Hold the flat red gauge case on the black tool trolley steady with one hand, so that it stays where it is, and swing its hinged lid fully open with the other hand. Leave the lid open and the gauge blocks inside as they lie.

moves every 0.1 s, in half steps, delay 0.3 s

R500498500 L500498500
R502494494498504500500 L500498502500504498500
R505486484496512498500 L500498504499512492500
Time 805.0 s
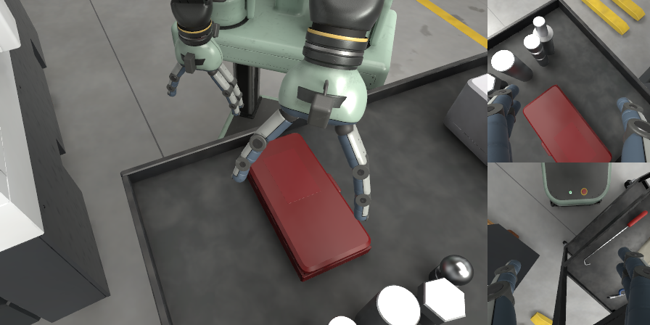C554 R480631390500600500595500470126t500425646i512574647m488574647e481580413 L518591310486588454405500530126t500575645i512426647m488426647e533549358

R510474473490526497500 L503496508497526484500
R518462469483544493500 L503494512494544472500
R526452468477558492500 L505490516493558464500
R528446468475564488500 L505490518493566458500
R530444470475568484500 L507490517495568458500
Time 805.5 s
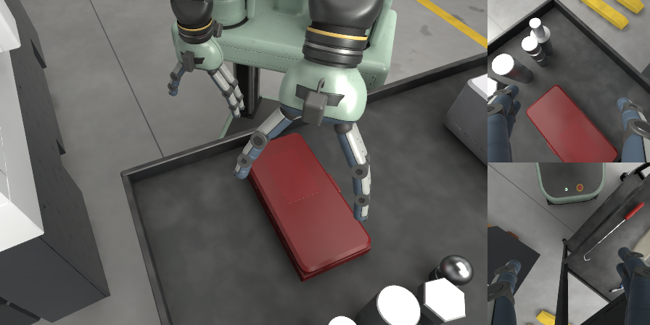C554 R481629387501600496592498461126t500425646i512574647m488574647e481578412 L518591310486588455408506539126t500575645i512426647m488426647e533549359

R530444470476568480500 L505490518495568458500
R530446472478568478500 L505488518495568458500
R530446474478566474500 L505488518497570458500
R530446476480566472500 L505488518497570458500
R530448478481566467500 L505486518497570458500
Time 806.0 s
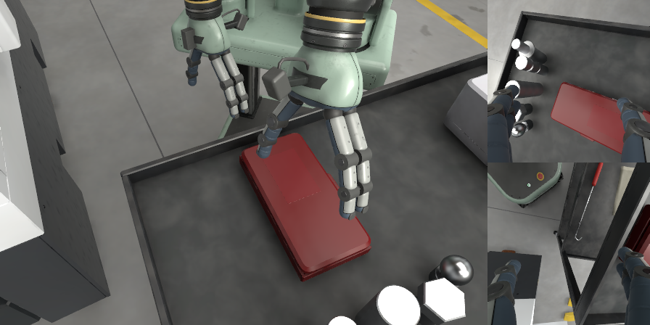C554 R487617379505597477562479425126t500425646i512574647m488574647e484571415 L520589314491589456443532576126t500575645i512426647m488426647e532547361

R528450480483566465500 L506486520499570460500
R528450480485564463500 L506486520499570460500
R528452480487562461500 L507486517501570460500
R529454482489560459500 L507486517501570460500
R529456482491560457500 L505486518501570460500
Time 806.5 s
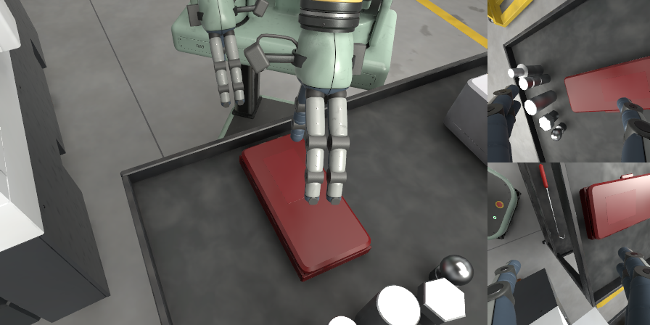C554 R493606374510591460513459410126t500425646i512574647m488574647e486565418 L521586318496590457499543590126t500575645i512426647m488426647e531545364

R529458484492560452500 L505486518501570460500
R529458484494558450500 L506486520503570460500
R529460486496558450500 L505486518503570460500
R529460484498556448500 L505486518505570461500
R529460482500554448500 L505484518505570461500
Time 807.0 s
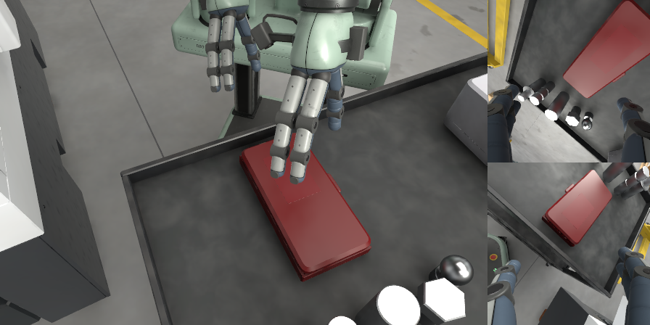C554 R500596369517583447459457419126t500425646i512574647m488574647e488561421 L523583322501591458556534575126t500575645i512426647m488426647e530542367

R526462480500548450500 L505484518505564465500
R523466482502542456500 L505486516506556469500
R517474487501532466500 L505490512504542476500
R511482489502522476500 L502494506503530484500
R506490494501512486500 L500496504501518490500
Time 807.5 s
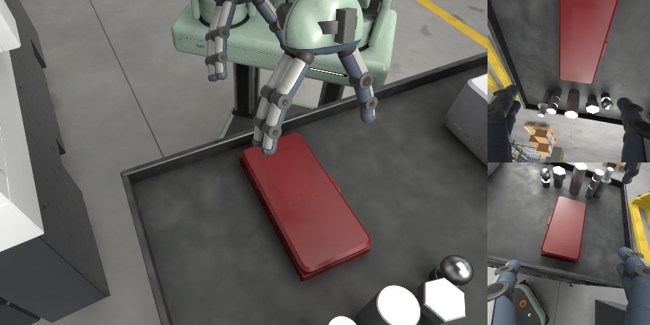C554 R506588365524575438419480445126t500425646i512574647m488574647e490558422 L524580326506591459592511537126t500575645i512426647m488426647e528540369

hold
R500498500500502498500
R500498500
hold
hold
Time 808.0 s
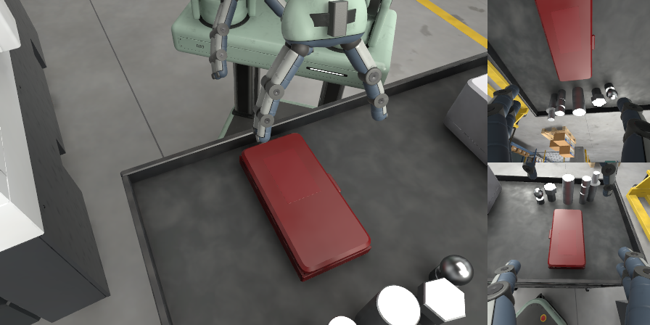C554 R508585364526572436411493456126t500425646i512574647m488574647e491557422 L525580327507591459598501520126t500575645i512426647m488426647e528539370

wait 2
R500502500 L500504500
R500514500e500516500 L500514500e502516498
R500530500e500532500 L500530500e502532498
R500548500e500548500 L500546500e502548498
R500558500e500558502 L500556500e500556498
R500552500e500554500 L500552500e502554498
R500548500e500550500 L500550500e500550500
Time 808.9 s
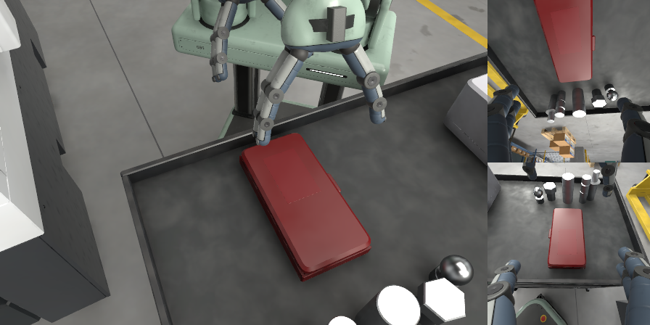C554 R508587364526572436411493456126t500425646i512574647m488574647e491559422 L525582327507591459598501520126t500575645i512426647m488426647e528541371

R500542500e500546500 L500544500e500546498
R500546500e500548500 L500546500e500548498
R500544500e500548500 L500544500e500546498
R498548500e500550500 L500548500e500550498
R498546500e500548500 L500546500e500548498
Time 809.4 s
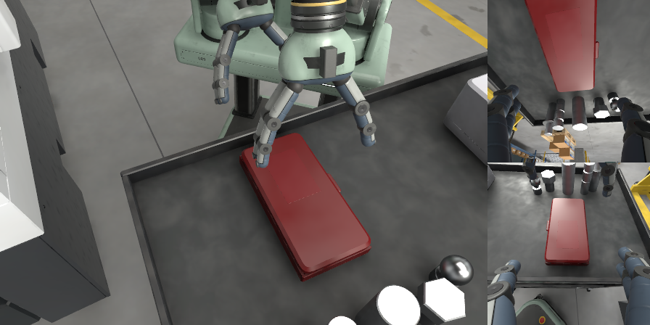C554 R508599364526572436411493456126t500425646i512574647m488574647e491571422 L525593327507591460598501520126t500575645i512426647m488426647e528552371

R500542500e498544500 L498542500e500542498
R500532500e502536500 L498532500e500534498
R500532500e500534498 L498530500e500534498
R500526500e500530498 L500526500e500530498
Re500520498 Le500518498
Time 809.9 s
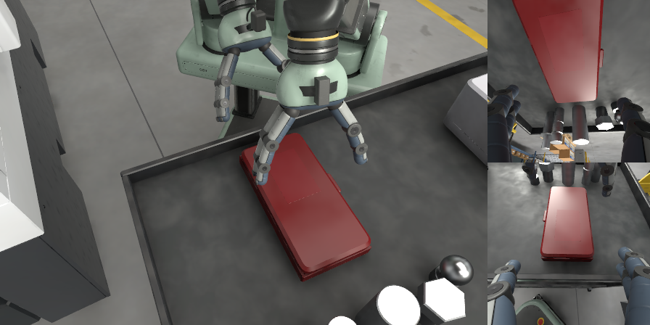C554 R508609364526572436410493456126t500425646i512574647m488574647e491581422 L525604327508591459598501520126t500575645i512426647m488426647e528562371

hold
hold
hold
R500504498 L500504498
R505520488 L502518494502500500500
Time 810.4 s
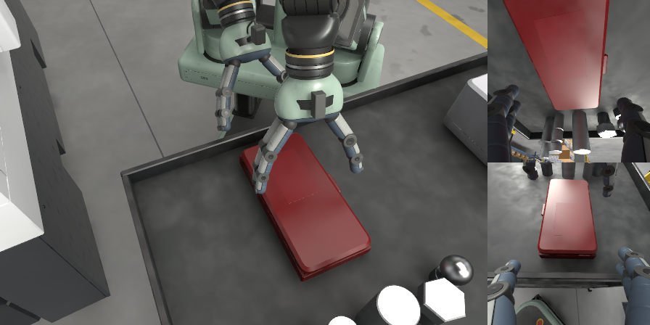C554 R508614364526572436411493456126t500425646i512574647m488574647e491586422 L525608327507591459598501520126t500575645i512426647m488426647e528568371

R512538475 L505534490
R516550469 L505546488
R516550469 L505550488
R514546471 L503550490
R512542473 L501548492
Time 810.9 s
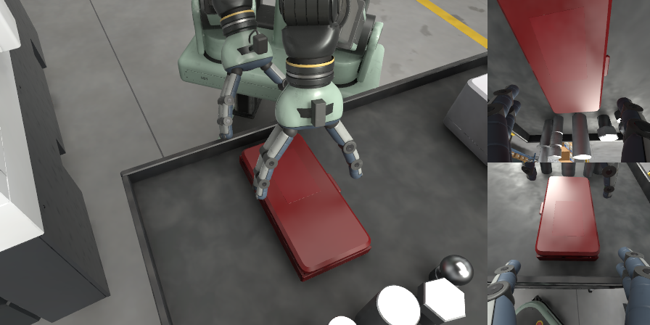C554 R510618361526572436411493456126t500425646i512574647m488574647e491588420 L525612326508591460598501520126t500575645i512426647m488426647e528570370

R508536477 L500542494
R507528483 L500534496
R503518490 L500520498
hold
hold
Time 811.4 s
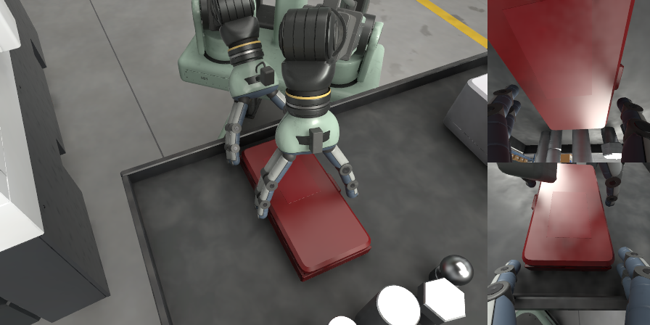C554 R512627355526572436411493456126t500425646i512574647m488574647e494596416 L526623324508591460598501520126t500575645i512426647m488426647e529579368

Rt500505500i500494500m500494500 Lt500495500i500506500m500506500
Rt500512500i500488500m500488500 Lt500488500i500512500m500512500
Rt500512500i500489500m500489500 Lt500488500i500512500m500512500
Rt500511500i500489499m500490499 Lt500493500i500497500m500511500
Rt500507502i500496501m500498501 Lt500495503i500506502m500502501
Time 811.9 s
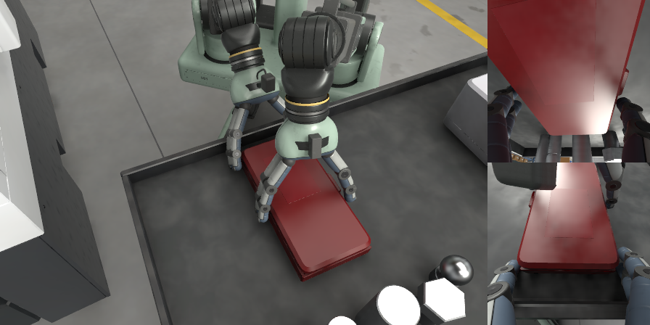C554 R513629354526572436411493456126t500427645i512570647m488570647e494598415 L526624324508591460598501520126t500572646i512429647m488429647e529581368

Rt500519505i500484503m500487503 Lt500479505i500519504m500513503
Rt500535505i500473504m500475504 Lt500464504i500533503m500525503
Rt500540503i500468503m500470502 Lt500459502i500534503m500529502
Rt500541500i500466501m500468500 Lt500458500i500535502m500530501
Rt500542500
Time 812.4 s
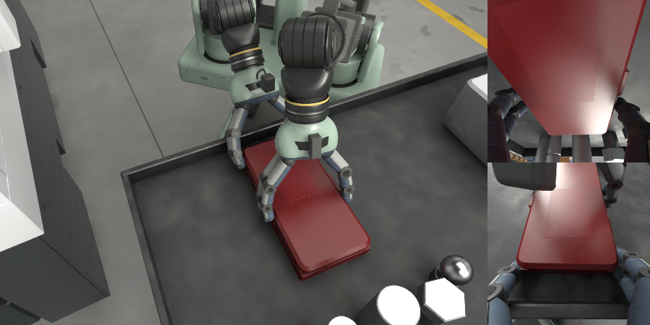C554 R513629354527572436410494456113t500433646i512564646m488562647e494598415 L526624324508591460598501520116t500568646i512433647m488438647e529581368

hold
Ri500466501
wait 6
L498496498504502494500
L496494498507502487500
L492492497509502481500
L490490497508502477500
L490492497508502479500
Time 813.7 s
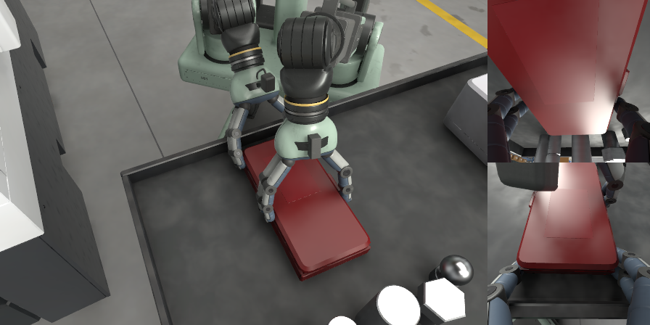C554 R513629354527572436410494456112t500434646i512564647m488562647e494598415 L526624324509592461598500521114t500567646i512434647m488438647e528581368

L492492497509502481500
hold
L496498498503500492500
Rt500541500i500464501
hold
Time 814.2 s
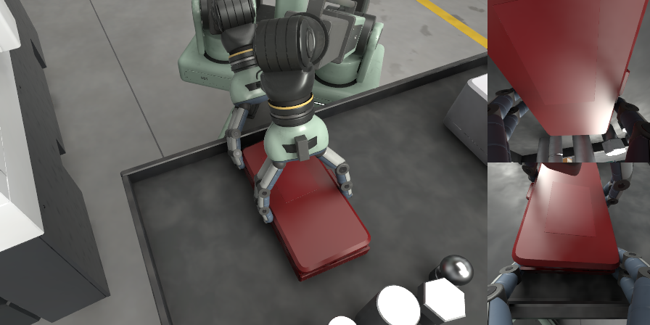C554 R513629354527572436410494456112t500434646i512564646m488562647e494598415 L525623324520592466597486520114t500567646i512434647m488439647e521579364

hold
L496496498505500490500
Rt500531502i500473503m500477502 L496492498507500483500
Rt500510502i500491502m500492501 L496488498508500479500
Rt500499500i500501500m500501500 L496488498509500481500
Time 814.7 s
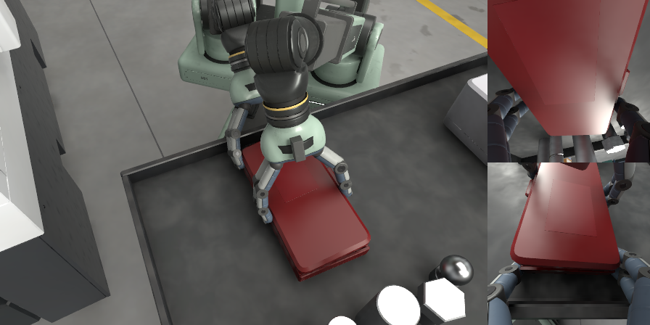C554 R513629354526572436410494456112t500434646i512564646m488562647e494598415 L524622323523592467597483520114t500567646i512434647m488439647e520578363

R500498500t500498500i500503500m500504500
Rt500497500i500504500m500506500 L498494500503500492500
R500496500t500495501i500507501m500511500 L500496500
R500494500t500494501i500507501 Lt500468503i500526503m500522502
R500490498498498500500t500496500i500504501 Lt500489502i500509502m500507501
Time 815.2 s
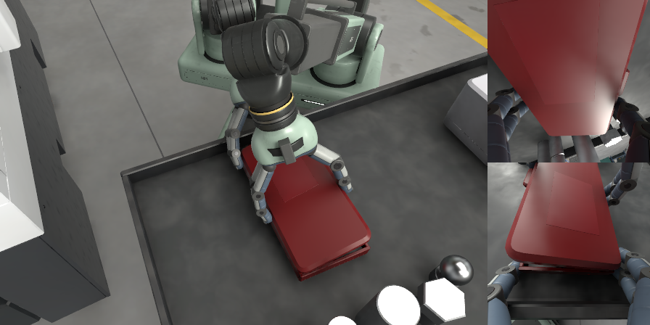C554 R513629354526572436410494456120t500430645i512569645m488564647e494598415 L524620323533590472594472519114t500567646i512434647m488439647e514577360

R498484496496496498500t500499500i500499501 L500494500498500504500t500501500i500499500m500499500
R491474493490490497500t500501500 L502482502488500527500t500503500i500497500m500497500
R483466487483484493500 L504468506476500556500t500505500i500495500m500495500
R470470478479478492500 L515462511470500579500t500507500i500493500m500490500
R458482471475474492500 L523466516469502591500t500505500
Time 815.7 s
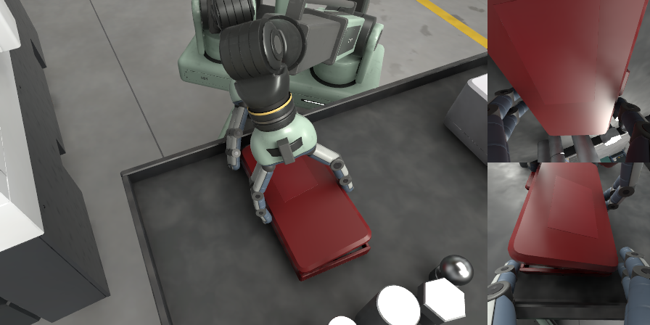C554 R512627354528571435411493455126t500424645i512575647m488574647e494597415 L524620323533590471594472519118t500570645i512433646m488437647e514577360

R453496470477476492500t500501500 L526470522469502595500t500502500i500498500
R458504473481482493500 L522474530469504595500
R472510482 L513474535471504587500
R485512491494496498500 L505472536474506576500t500499500
L496466528481506562500
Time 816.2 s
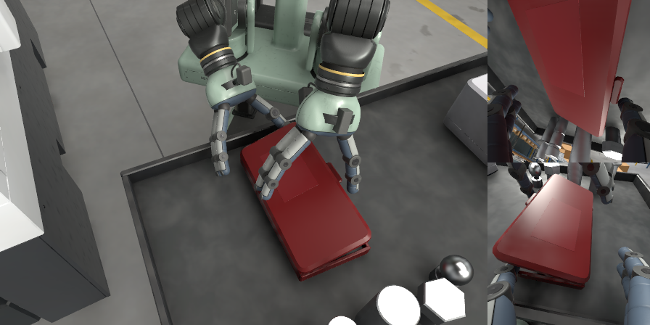C554 R506623349542559431419490442126t500425645i512574647m488574647e482599413 L526614326479585452593533518126t500576645i512425646m488426647e541575373

R496510500 L491458519486504545500
Rt500502501 L482446505492502527500
L474434496
L461428487
Rt500503502 L452426482t500499501
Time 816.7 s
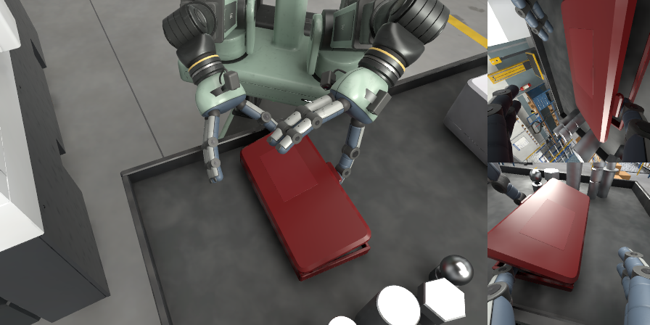C554 R503624347546555430420491440126t500423645i512574647m488574647e477602411 L526606331442556442566575506126t500576645i512426646m488426647e562586387

L444432476
Rt500504502 L438438473
L431448469
L427460468t500498501
L429472470
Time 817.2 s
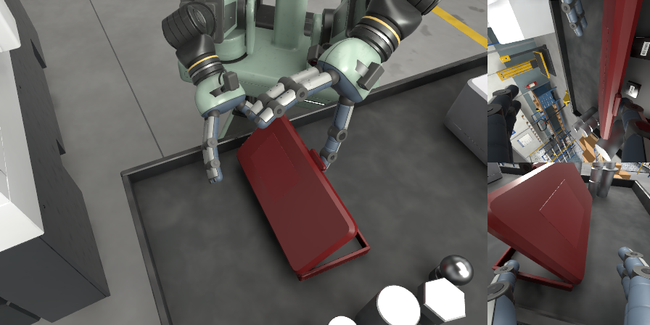C554 R503624347546555430420491441126t500423645i512574647m488574647e477602411 L517591328440554441564577506126t500576645i512426646m488426647e557575384

Rt500504502 L434482471
L446490476
Rt500505502 L456496479
L469500486
Rt500505501 L477500490
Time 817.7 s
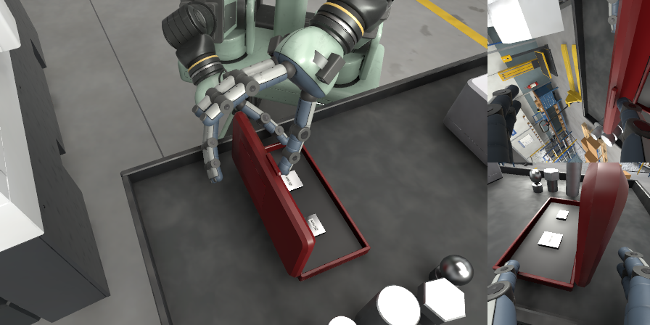C554 R503624347546555430420491441126t500424645i512574647m488574647e477602411 L502584322440554441564577506126t500575646i512426646m488426647e545567377

hold
Lt500499500
Lt500499500
hold
hold
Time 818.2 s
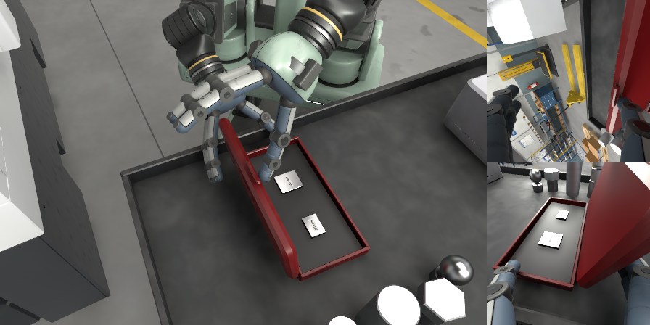C554 R503624347546555430420491440126t500425645i512574647m488574647e477602411 L497584319440554441564577506126t500575645i512426646m488426647e539566374

hold
hold
L498500498
Lt500498501
hold
Rt500504502
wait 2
R498506500 L504500502
R496502500 L514498505
R494492502 L531490514t500498501
R493478509 L550480520t500499500
R487458519 L567468529t500501500
R480442530t500499500 L575460534
R473434538t500497499 L577454534
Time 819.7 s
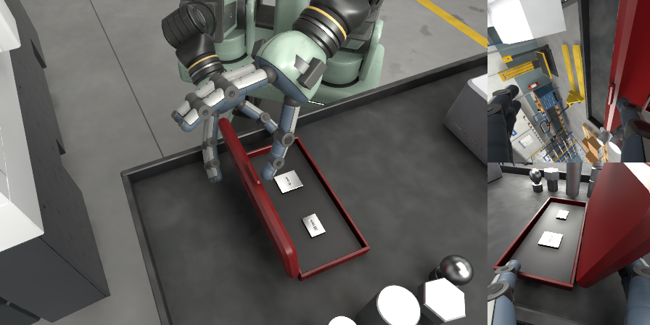C554 R503624347546555430420491440126t500426646i512574647m488574647e477601411 L499584320440554441564577505126t500574646i512426646m488426647e541566375

R469434545 L573454530
R471442542t500498499 L560458525
R475452536 L548466520
R480464526 L533476515
R487476517 L521482510
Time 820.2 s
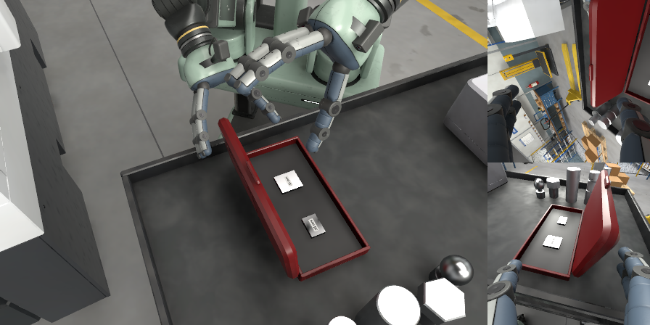C554 R498613353545556430421489440126t500426646i512574647m488574647e474592416 L514576327440554441564577505126t500575646i512426646m488426647e554560380

hold
hold
R498498500 L500498500
hold
hold
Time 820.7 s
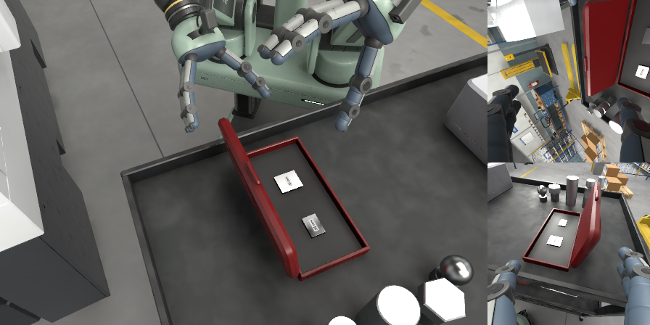C554 R495605359545556430421489440126t500425646i512574647m488574647e471587421 L522570330440554441564577505126t500575646i512426646m488426647e560556383

hold
hold
hold
hold
hold
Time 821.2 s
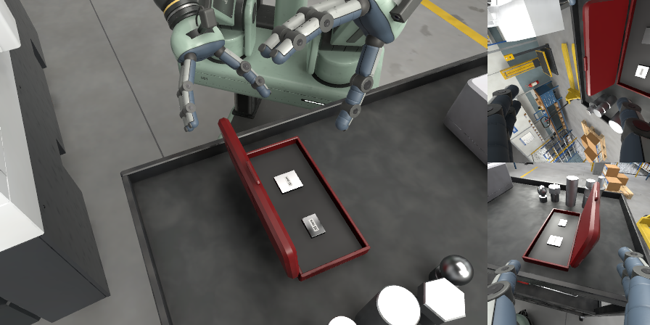C554 R494605359545556430421489440126t500425646i512574647m488574647e471587421 L522570330440554441564577506126t500575646i512426646m488426647e560555383

hold
hold
hold
hold
hold
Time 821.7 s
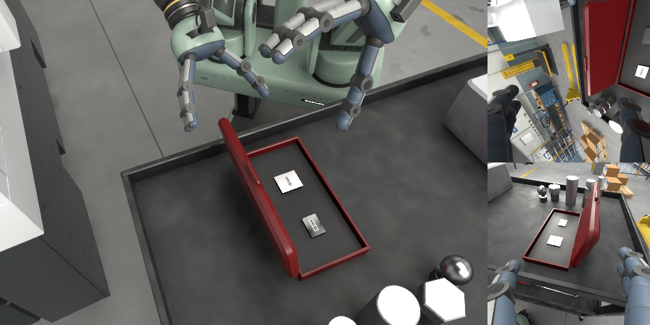C554 R494605359545556430421489440126t500425646i512574647m488574647e471587421 L522570330440554441564577506126t500575646i512426646m488426647e560555383

done
